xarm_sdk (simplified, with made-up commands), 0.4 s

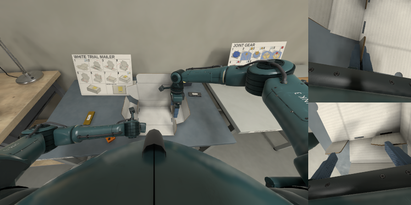R 480 -122 93, -25 0 -97, 97 -1 -25, 109. L 395 106 37, 50 9 -86, -1 -99 -11, 2. Base. Head 0 50. Camera 104 0 601, 65 0 -76, 0 -100 0
right.set_servo_cartesian([479.6, -121.9, 92.9, -165.5, 0.2, 89.2])
right.set_gripper_position(840)
left.set_servo_cartesian([394.6, 106.5, 37.2, -172.9, -29.7, -4.2])
left.set_gripper_position(17)
base.move(0.0, 0.0, 0.0)
head.move(0.0, 49.9)

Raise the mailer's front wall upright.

right.set_servo_cartesian([479.7, -122.8, 82.7, -163.7, 0.3, 89.4])
right.set_gripper_position(850)
left.set_servo_cartesian([405.6, 106.4, 41.0, -173.7, -12.7, -3.6])
left.set_gripper_position(2)
